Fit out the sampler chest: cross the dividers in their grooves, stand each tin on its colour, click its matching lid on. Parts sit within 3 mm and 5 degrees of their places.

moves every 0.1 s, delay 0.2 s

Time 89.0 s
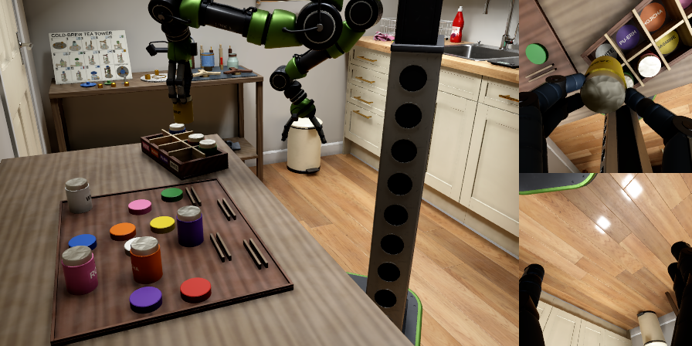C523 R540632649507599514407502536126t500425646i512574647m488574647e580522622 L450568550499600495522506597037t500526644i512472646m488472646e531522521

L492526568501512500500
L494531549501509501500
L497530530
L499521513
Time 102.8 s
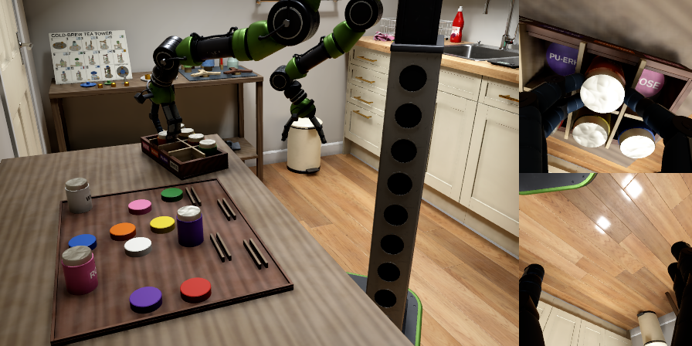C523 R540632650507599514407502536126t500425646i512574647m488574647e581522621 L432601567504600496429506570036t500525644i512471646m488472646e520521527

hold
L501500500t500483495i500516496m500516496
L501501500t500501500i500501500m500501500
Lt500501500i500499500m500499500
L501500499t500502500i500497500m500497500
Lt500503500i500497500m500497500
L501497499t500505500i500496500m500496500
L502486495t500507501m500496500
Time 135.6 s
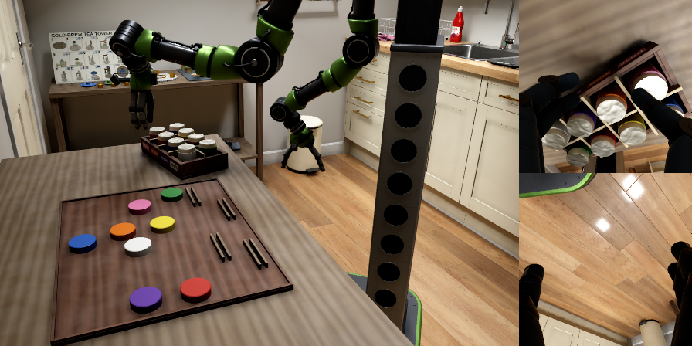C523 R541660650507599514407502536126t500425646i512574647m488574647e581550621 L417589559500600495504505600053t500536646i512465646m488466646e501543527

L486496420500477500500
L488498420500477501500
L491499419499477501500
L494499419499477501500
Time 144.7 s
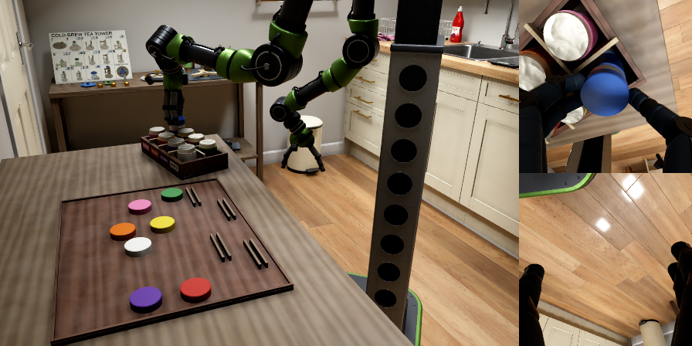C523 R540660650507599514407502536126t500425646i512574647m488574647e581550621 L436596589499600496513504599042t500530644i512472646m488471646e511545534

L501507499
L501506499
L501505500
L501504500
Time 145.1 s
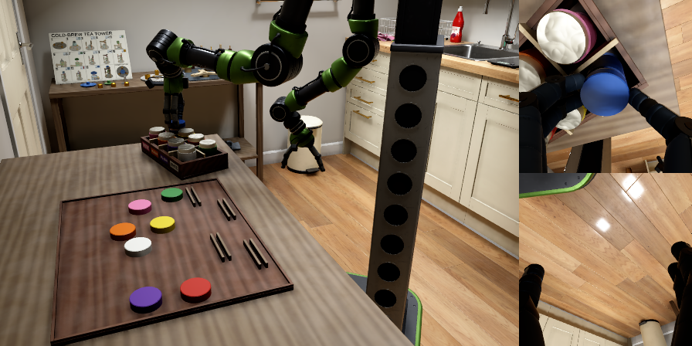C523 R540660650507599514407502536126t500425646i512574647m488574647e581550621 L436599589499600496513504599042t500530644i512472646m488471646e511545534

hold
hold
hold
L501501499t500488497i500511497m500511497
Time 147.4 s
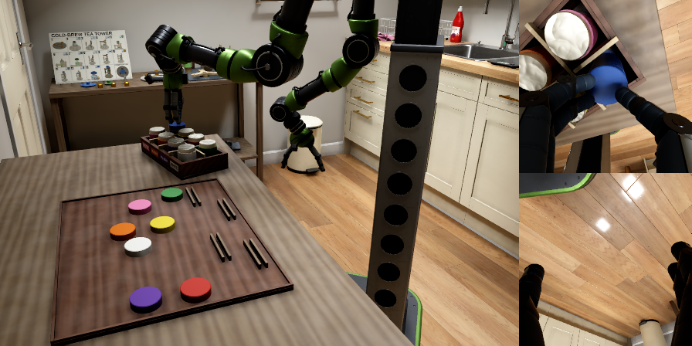C523 R540660650507599514407502536126t500425646i512574647m488574647e581550621 L437595589499600497513503599018t500518645i512483647m488483647e511546533

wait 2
L501505500
L501511500
L501516500500500499500
L500517499
L500517498t500500501i500501500
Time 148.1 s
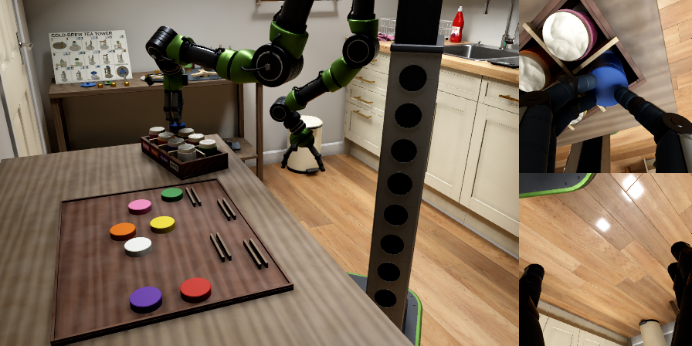C523 R540660650507599514407502536126t500425646i512574647m488574647e581550621 L437596589499600497513503599017t500517645i512483647m488484647e511546533

L501515498t500501502i500503500
L501505498t500502504i500504501m500503501
L501495498t500503504i500505501
L501494497t500504504i500506500m500504501
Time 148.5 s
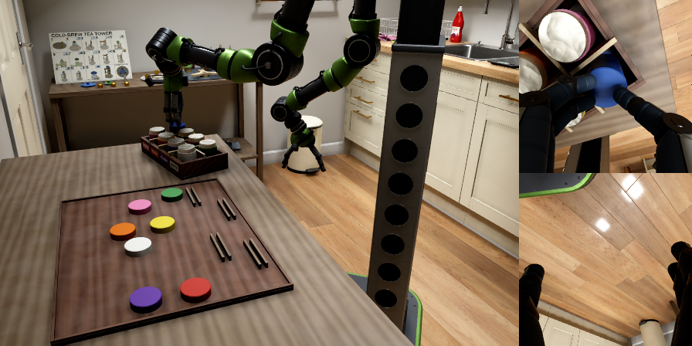C523 R541660649507599514407501536126t500425646i512574647m488574647e580550622 L437597589499600498513502599017t500517644i512482646m488483646e510545534

L501495498t500505503i500501500m500501500
Lt500504500i500498500m500499500
Lt500501496m500498499
Lt500498496i500497499
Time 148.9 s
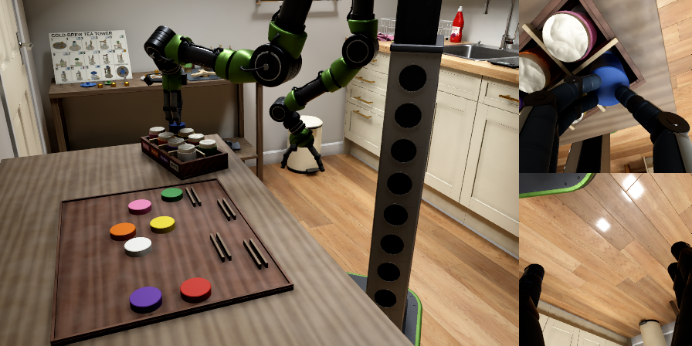C523 R540660650507599514407502536126t500425646i512574647m488574647e581550622 L436595589501600498513502599016t500519649i512487647m488486647e511546534

Lt500497498
hold
hold
L500499500t500499500
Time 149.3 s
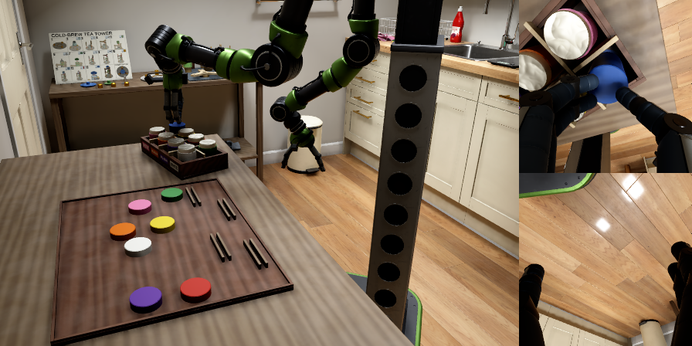C523 R541660650507599514407502536126t500425646i512574647m488574647e581550621 L437595589500600497513503599018t500519645i512484646m488484646e511545534

hold
hold
L502492489500499500500t500509500i500491500m500491500
L503484476500498501500t500517500i500483500m500483500
L505481455500495501500t500520500i500480500m500480500
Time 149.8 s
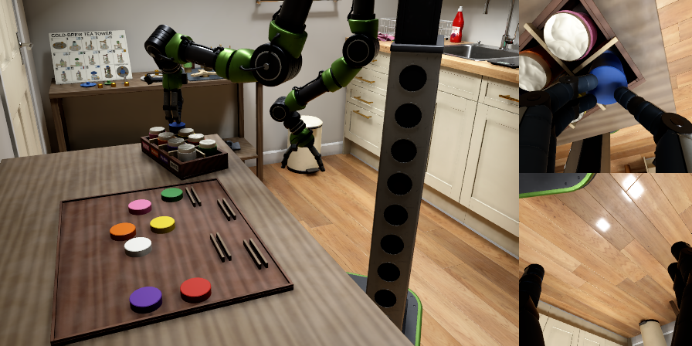C523 R540660650507599514407502536126t500425646i512574647m488574647e581550621 L436595589500600497513503599017t500518646i512484646m488484646e511545534

L507483438500493500500
L509488426500490500500i500492500
L509492421500489500500
L509496419499488500500
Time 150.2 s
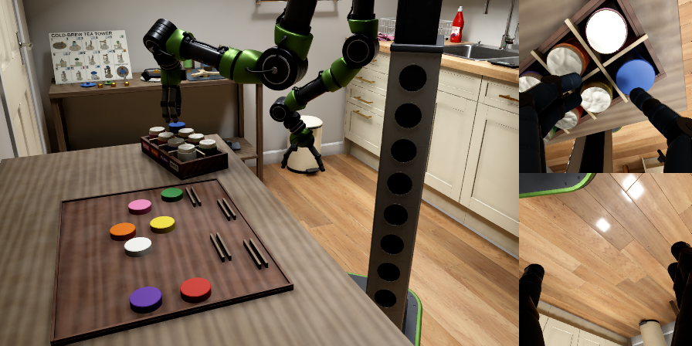C523 R540660650507599514407502536126t500425646i512574647m488574647e581550621 L438589574500600498507502600056t500537646i512464646m488465647e518548527

L509498419499487499500
L509499419499486499500
L509499419499484500500
L509499418499483500500
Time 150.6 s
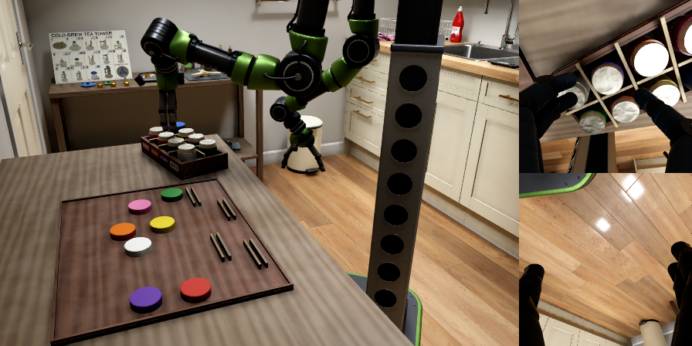C523 R541660649507599514407502536126t500425646i512574647m488574647e581550621 L440587546500600498492502600059t500539646i512463646m488463646e526549521

L510500418499483500500
L509500418499483500500
L509501418498483500500
L509502418498482500500
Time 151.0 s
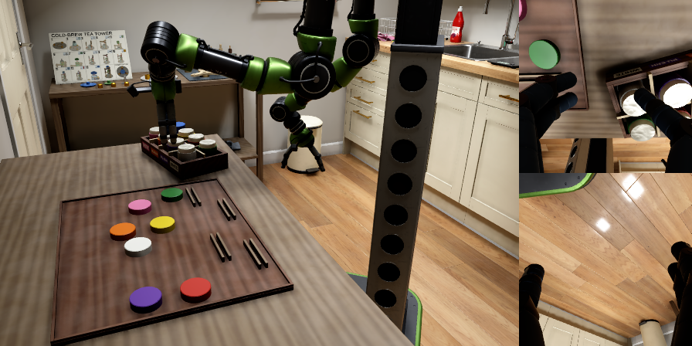C523 R540660650507599514407502536126t500425646i512574647m488574647e581550621 L443587518501600498473502596059t500539646i512463646m488463646e530550519

L509504418498483500500
L509508419499484500500
L508514421499485500500
L508525427499487499500
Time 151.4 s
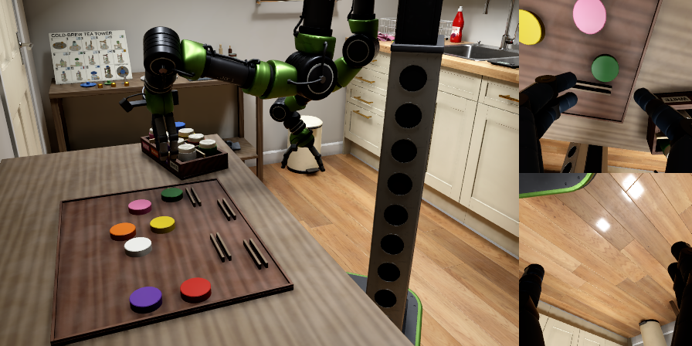C523 R540660650507599514407502536126t500425646i512574647m488574647e580550622 L446588490501600498454502589059t500539646i512463646m488463646e527549515

L507535437499489499500
L505538457499493500500
L503535475499496500500
L502523490
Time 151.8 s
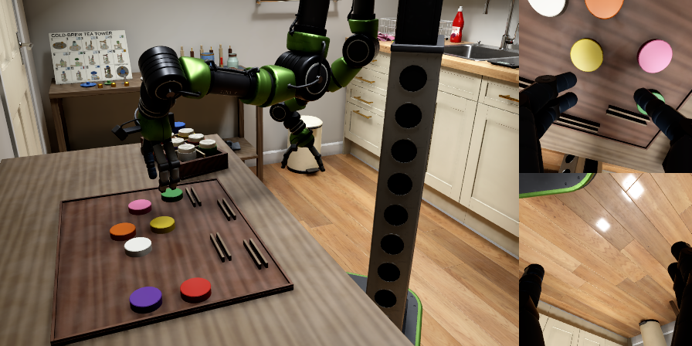C523 R540660649507599514407502536126t500425646i512574647m488574647e580550622 L448595468502600498442503582059t500539646i512463646m488463646e523548509

L501511497
hold
hold
hold
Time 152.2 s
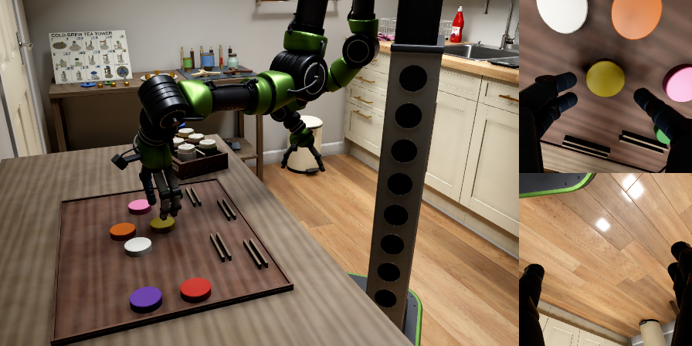C523 R540660649507599514407502536126t500425646i512574647m488574647e581550622 L448605462502600498439503579059t500539646i512463646m488463646e522548507

hold
hold
L502499500
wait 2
L502510501
L502521501499499500500
L502525501
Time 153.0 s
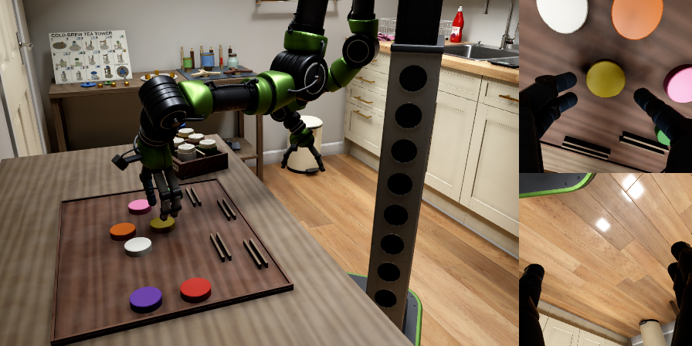C523 R540660649507599514407502536126t500425646i512574647m488574647e580550622 L448605462502600498439503579059t500539646i512463646m488463646e522548507

L501521501
L501512501
L501505500500500501500
hold
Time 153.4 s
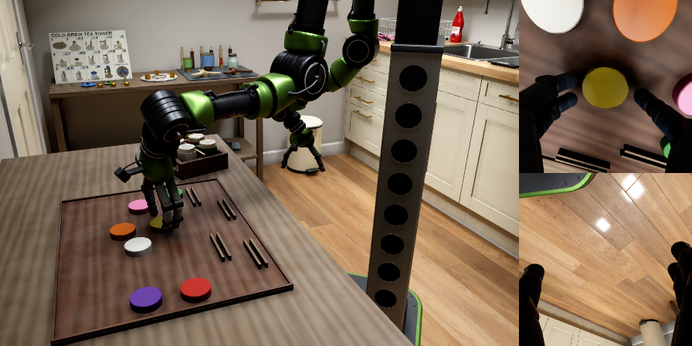C523 R540660649507599514407502536126t500425646i512574647m488574647e580550622 L449613462503600497439504579059t500539646i512463646m488463646e522548507

hold
hold
Lt500492500i500508500m500508500
Lt500496500i500503500m500503500
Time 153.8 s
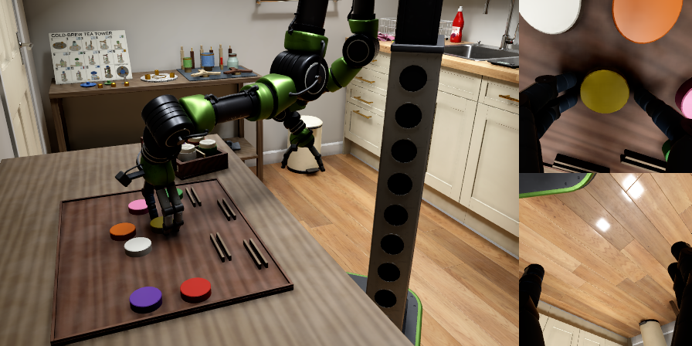C523 R540660649507599514407502536126t500425646i512574647m488574647e580550622 L449614462502600497439503579059t500539645i512463646m488463646e522548507

Lt500483496i500513498m500513498
Lt500469489i500524494m500524494
Lt500461482i500532489m500532489
Lt500465485
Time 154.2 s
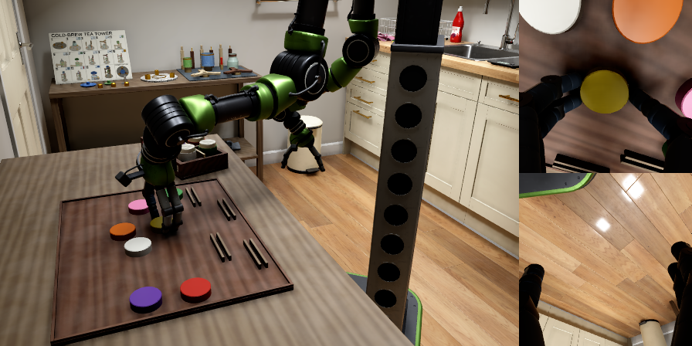C523 R540660649507599514407502536126t500425646i512574647m488574647e580550622 L449614462502600497439503579044t500530644i512469646m488470646e522548507

L501492502t500467486i500531490m500530490
L501480503t500469487i500530490m500529490
L501465510500502500500t500469488i500529491m500528491
L500451521500503500500t500470488i500528491m500527491
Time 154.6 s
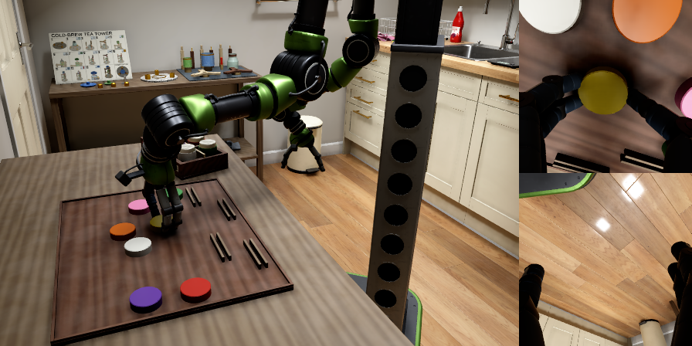C523 R540660649507599514407502536126t500425646i512574647m488574647e580550622 L449612462502600497439504579041t500528643i512470646m488471646e522548508

L500447537500506500500t500471489
L499451552500509500500i500527492m500527492
L499461564500511500500
L499471571500513500500
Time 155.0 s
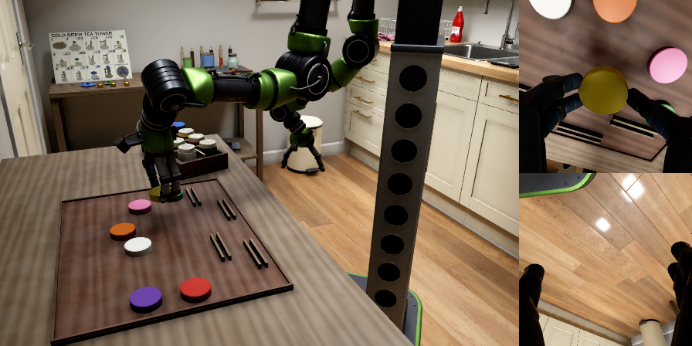C523 R540660649507599514407502536126t500425646i512574647m488574647e580550622 L448595473501600496444504583041t500528643i512470646m488471646e526549512

L499481575500515500500
L499488577501516499500t500472490m500526492
L499493577501517499500i500526492
L499496578501518500500m500525492
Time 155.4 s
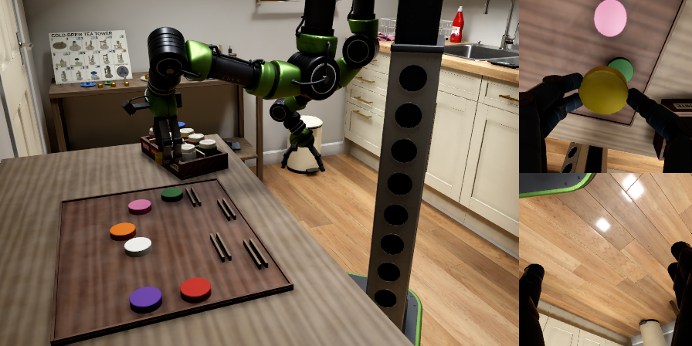C523 R540660650507599514407502536126t500425646i512574647m488574647e580550622 L448587494501600495456505590041t500528643i512470646m488471646e530550517

L498499578501518500500t500472490
L498500578501518500500t500473491
L498500578501518500500
L498500578501517500500
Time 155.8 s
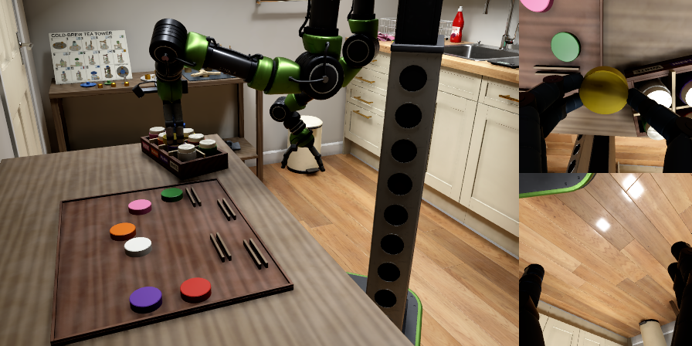C523 R540660650507599514407502536126t500425646i512574647m488574647e580550622 L447586525501600495478505597041t500529643i512470646m488471646e534550520

L499502578501516500500
L498504578501515500500i500524493m500523493
L498507576501514500500
L498510573501513500500
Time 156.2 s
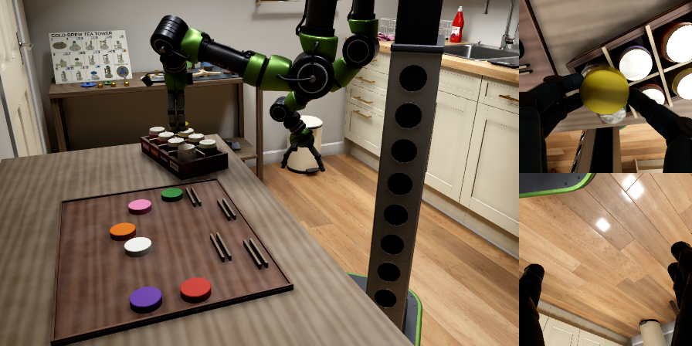C523 R540660650507599514407502536126t500425646i512574647m488574647e580550622 L447586548500600495496505600041t500529644i512470646m488471646e531550521

L499514562501511500500t500474491
L499518545501508501500
L499517527
hold
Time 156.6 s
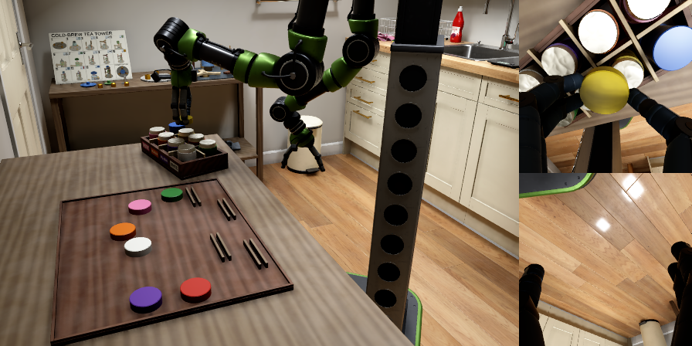C523 R540660650507599514407502536126t500425646i512574647m488574647e581550621 L446591573500600495511505599041t500529644i512470646m488471646e523549526

hold
L501501500501500500500
hold
hold
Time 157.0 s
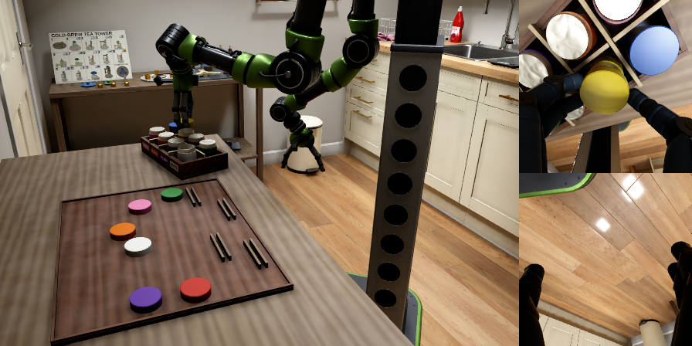C523 R541660650507599514407502536126t500425646i512574647m488574647e581550621 L446593577499600495513505599041t500529644i512470646m488471646e522549527

L501502499
L502505499
L502508499501500499500
L502508499
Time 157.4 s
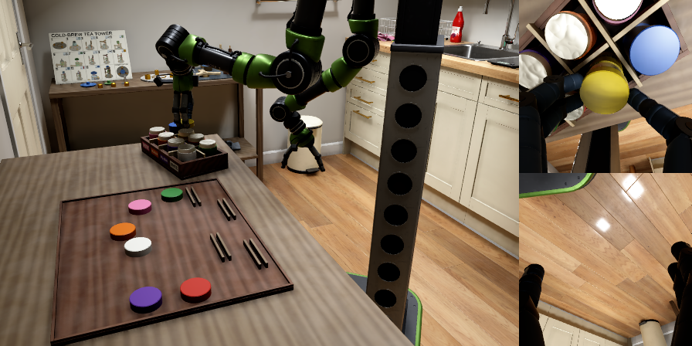C523 R540660650507599514407502536126t500425646i512574647m488574647e581550621 L446594576499600496513504599041t500529644i512470646m488471646e522549527

L501507499
L500507499
L500507500
L501507500
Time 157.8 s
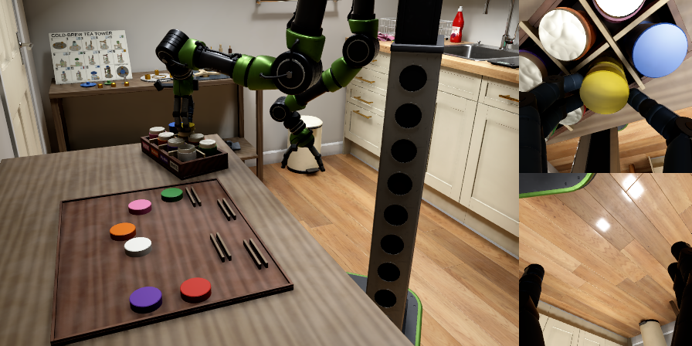C523 R540660650507599514407502536126t500425646i512574647m488574647e581550621 L446597576500600496513504599041t500529644i512470646m488471646e523549526

L501505500
L501504499
hold
L501501500
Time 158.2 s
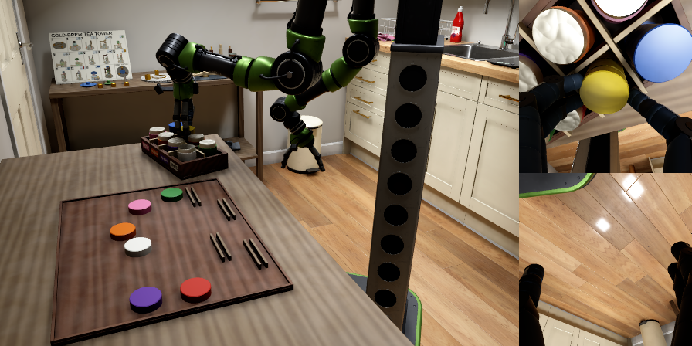C523 R540660650507599514407502536126t500425646i512574647m488574647e581550621 L446600576500600496513504599041t500529644i512470646m488471646e523549526

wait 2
Lt500487497i500512497m500512497
L501501499t500501500i500501500m500501500
Lt500501500i500499500m500499500
L501500500t500502500i500497500m500497500
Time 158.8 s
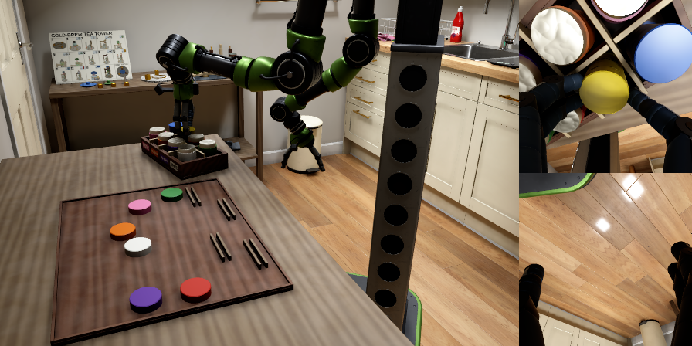C523 R540660650507599514407502536126t500425646i512574647m488574647e581550621 L446600576500600496513504599042t500530644i512470646m488471646e523549526

L501496500t500502500i500497500m500496500
L501491500i500497500m500497500
L500486499
L500484498501500501500t500501500m500498500
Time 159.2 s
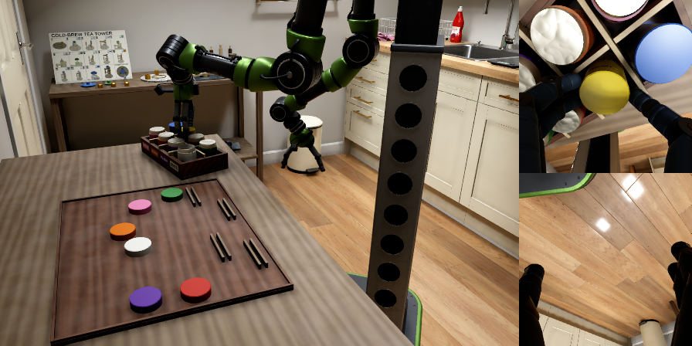C523 R540660650507599514407502536126t500425646i512574647m488574647e581550621 L446599576500600496513504599048t500533644i512467646m488468646e523549526

L499488498t500502501
L500494499
Lt500502501
hold
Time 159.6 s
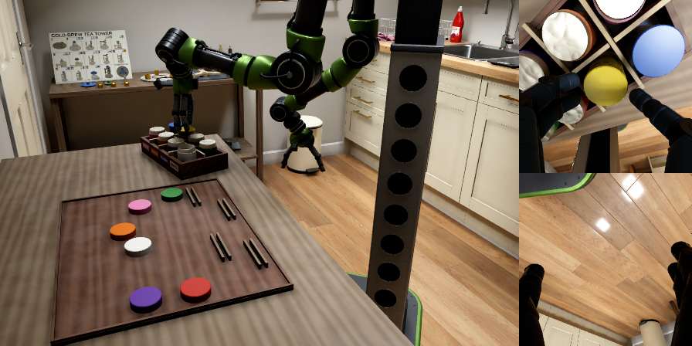C523 R540660650507599514407502536126t500425646i512574647m488574647e581550621 L446595576499600497513503599051t500534644i512466646m488466646e523549526

hold
Lt500483501i500517501m500517501
Lt500482501
Lt500484500i500516500m500516500
hold
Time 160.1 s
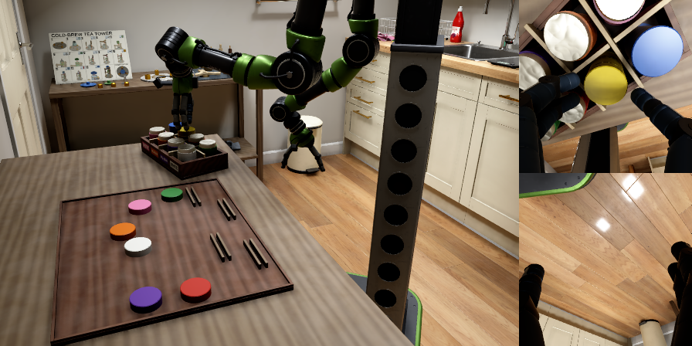C523 R540660650507599514407502536126t500425646i512574647m488574647e581550621 L446595576499600497513503599048t500533646i512468646m488468647e523549526

hold
hold
hold
hold
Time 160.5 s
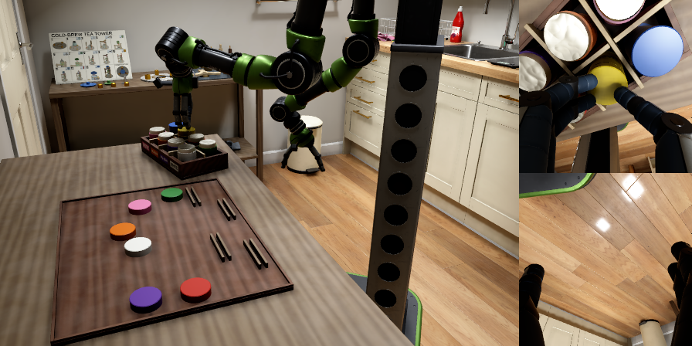C523 R540660650507599514407502536126t500425646i512574647m488574647e581550621 L446595576499600497513503599017t500517646i512484647m488483647e523549526

hold
L501504499
L501510499
L501515499
L501517499
L501517499t500501501
L501515498t500503501m500503500
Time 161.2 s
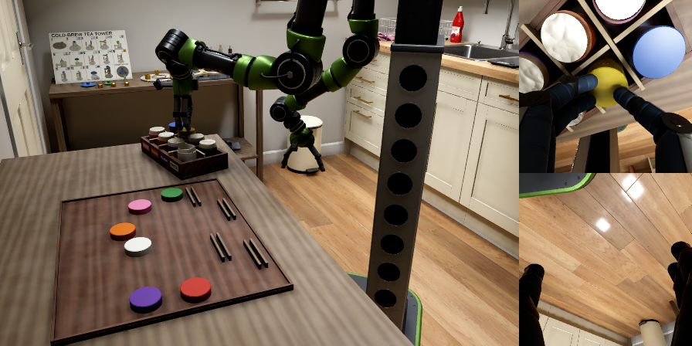C523 R541660650507599514407502536126t500425646i512574647m488574647e580550622 L445596576499600498513502599016t500516645i512484647m488483646e523549526

L501505498t500504503m500504501
L501495498t500506503i500501501m500506501
L501493498t500506504i500501501m500506501
L501494499t500506503m500504500
